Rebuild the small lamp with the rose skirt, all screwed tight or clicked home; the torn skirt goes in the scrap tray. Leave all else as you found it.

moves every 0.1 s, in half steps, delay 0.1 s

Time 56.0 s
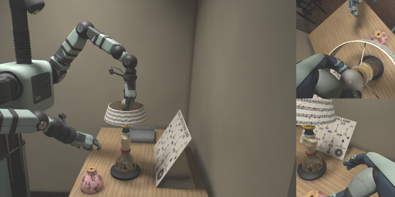C516 R441624483499581559600500500070t513498605i520581606m506581606r492534556e373566402 L476591536479587546465450579038t511488604i520437605m505438605r492466549e421507568

L504500506500390498500
L502500508502388498500
L500500508502388500500t504481497r500499499
L498500508502390500500
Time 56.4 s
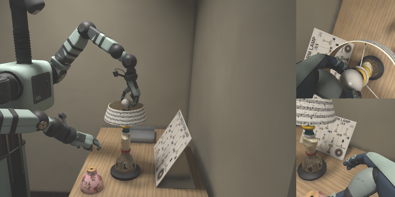C516 R441624483499581559600500500070t513498605i520581606m506581606r492534556e373566402 L477591537453587515418450527038t511488604i520437605m505437605r492465548e422507572

L496500508502390500500
L494500508500388500500
L492500507500388500500t506481497
L492502505502390500500
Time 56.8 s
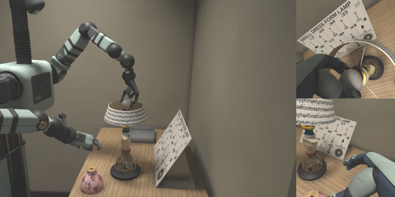C516 R441624483499581559600500500070t513498605i520581606m506581606r492534556e373566402 L477590537457587475424450458038t511487604i520437605m505437605r492464547e423507575

L490502503502390502500
L490500501500390502500
L490502499500390500500
L488502497500388500500i499509498
